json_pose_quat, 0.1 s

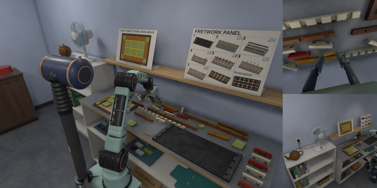R 637 249 37, 50 7 -87, -14 99 0, 49. Base. Camera -286 -521 694, 63 64 -43, 70 -72 -4
{"arm": {"position": [0.637, 0.249, 0.037], "rotation": [0.258, -0.065, 0.964, 0.018], "gripper": 0.049}, "base": [0.000, 0.000, 0.000]}

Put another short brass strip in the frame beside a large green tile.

{"arm": {"position": [0.629, 0.258, 0.056], "rotation": [0.249, -0.087, 0.964, 0.019], "gripper": 0.038}}
